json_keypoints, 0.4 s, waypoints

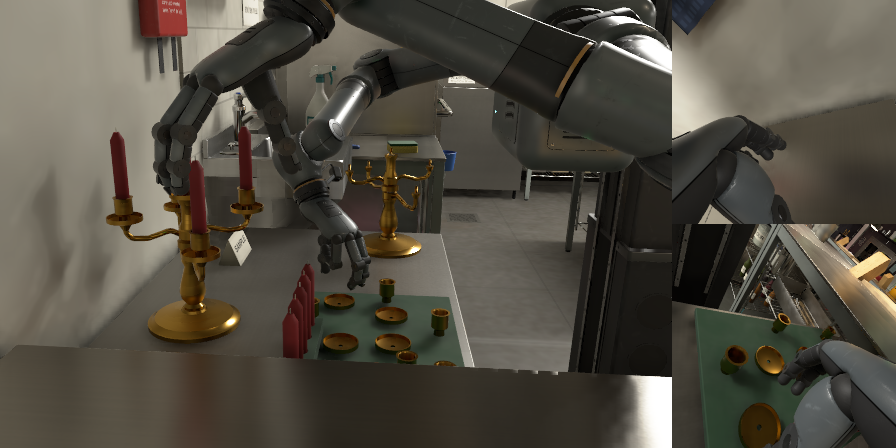R 394 22 874, 0 0 -100, -70 71 0, 67, tips 17 5 123, 27 89 124, 6 89 125, -13 41 66. L 461 489 1162, 0 0 -100, -82 -58 0, 96, tips 17 13 122, 29 -106 123, 6 -107 125, -18 -107 121. Base. Camera 321 1035 1280, 8 -95 -30, -100 -8 1
{"right": {"points": [394.6, 21.8, 994.3, 425.2, -9.2, 874.2, 363.6, 52.8, 874.3], "thumb": [16.7, 4.6, 123.4], "index": [27.4, 88.6, 124.3], "middle": [5.6, 88.5, 124.5], "ring": [-13.1, 40.5, 66.4]}, "left": {"points": [461.4, 489.1, 1281.8, 414.0, 455.6, 1161.8, 508.5, 522.7, 1161.7], "thumb": [17.0, 12.7, 122.0], "index": [29.1, -106.0, 123.5], "middle": [5.6, -106.9, 124.6], "ring": [-18.0, -107.0, 121.0]}, "base": [0.0, 0.0, 0.000]}

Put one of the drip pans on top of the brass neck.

{"right": {"points": [394.1, 22.2, 961.2, 426.4, -8.9, 841.6, 364.7, 53.4, 840.9], "thumb": [16.8, 4.3, 123.4], "index": [27.2, 88.8, 124.3], "middle": [5.6, 88.7, 124.5], "ring": [-13.3, 40.5, 66.5]}, "left": {"points": [461.3, 489.1, 1281.8, 413.8, 455.5, 1161.8, 508.4, 522.7, 1161.7]}}
